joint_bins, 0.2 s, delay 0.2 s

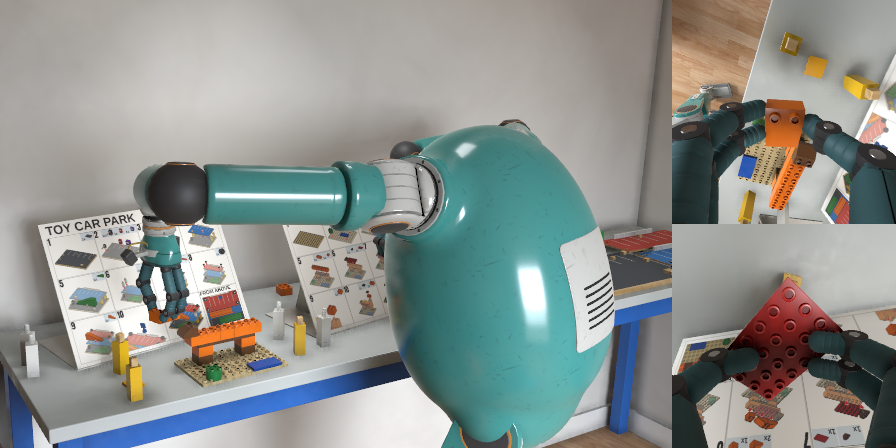R joints 62 84 -50 139 85 -86 -1, 318 -262 152, 0 0 -100, 33 95 0, 37, tips 0 -28 129, 12 26 131, -12 26 131. L joints 81 81 -69 105 -88 80 39, 468 333 160, 1 0 -100, 100 -6 1, 28, tips 0 23 146, 12 -22 147, -12 -22 146. Torso joints 455. Base. Camera -663 1362 714, 57 -79 -25, -81 -59 3

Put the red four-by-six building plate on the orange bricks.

144 92 120 110 123 114 162 44 128 128 128 128 128 128 128 128 128 128 128 128 128 128 128 128 26 128 128 128 128 128 128 128 128 128 128 128 128 128
